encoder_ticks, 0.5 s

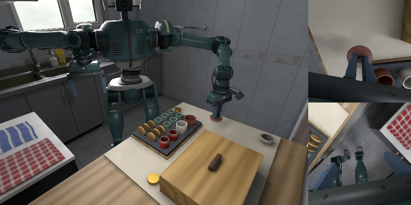R joints 104 55 -95 124 -80 91 -111, 367 -200 245, 0 0 -100, -1 -100 0, 110. L joints 76 63 -89 94 -98 79 47, 466 355 91, 1 1 -100, 24 -97 0, 13. Torso joints 422. Base. Camera 1050 -77 534, -86 19 -48, 23 97 -3
3235,2673,967,3455,1143,3086,784,110,2907,2760,1040,3122,930,2946,2578,13,422,0,0,2048

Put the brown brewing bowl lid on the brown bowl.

3237,2673,968,3454,1145,3087,784,110,2947,2713,1003,3303,915,2975,2560,8,421,0,0,2048
